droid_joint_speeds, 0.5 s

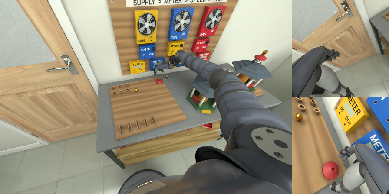R joints 70 46 -76 44 109 -52 -49, 684 -411 64, 0 1 -100, 83 56 1, 69, tips 15 5 125, 24 88 126, 6 89 126, -10 41 66, -21 39 59. L joints 90 87 -64 131 82 -83 44, 421 340 312, 0 0 -100, -100 0 0, 96, tips 15 12 123, 21 -106 124, 4 -106 125, -13 -107 122, -28 -104 102. Torso joints 709. Base. Camera 122 -31 597, 59 -27 -76, -41 -91 0

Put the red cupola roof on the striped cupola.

[-0.02, -0.06, 0.01, -0.07, 0.00, 0.01, -0.04, 0.29, 0.000, 0.000, 0.000, 0.000, 0.000, 0.000, 0.000, 0.000, 0.000, 0.000, 0.000, 0.000, 0.000, 0.000, 0.000, 0.00, 0.00, 0.00, -0.01, 0.00, 0.00, 0.00, 0.00, 0.000, 0.000, 0.000, 0.000, 0.000, 0.000, 0.000, 0.000, 0.000, 0.000, 0.000, 0.000, 0.000, 0.000, 0.000, 0.000, 0.000, 0.000, 0.000]
